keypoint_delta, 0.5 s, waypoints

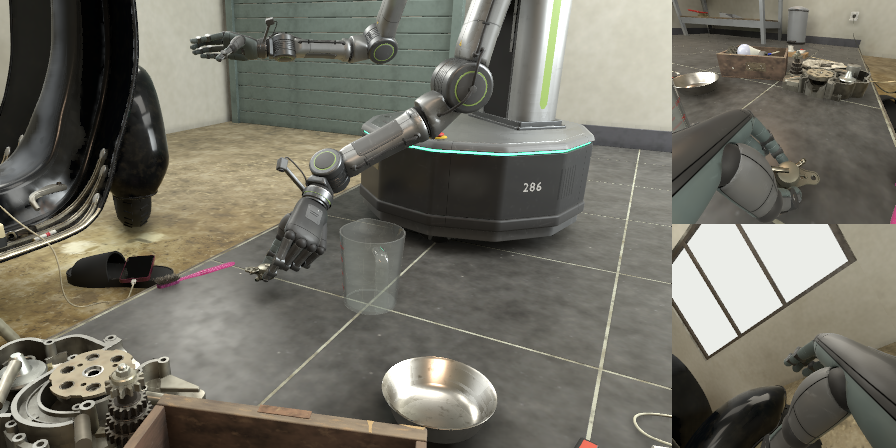R -402 56 1724, -71 26 -65, -70 -31 64, 114, tips 18 -13 147, 25 124 148, 5 125 149, -15 125 145, -33 123 122. L -132 443 947, -58 81 -10, -16 1 99, 20, tips 18 -29 148, 18 -80 149, 7 -53 76, -12 -49 68, -26 -49 61. Camera 485, 0 34 94, 100 -1 0

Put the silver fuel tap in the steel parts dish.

R500500500500500500500500500 L506431416491489462489486492t501484496i502515496m500500500r499499499l500500500
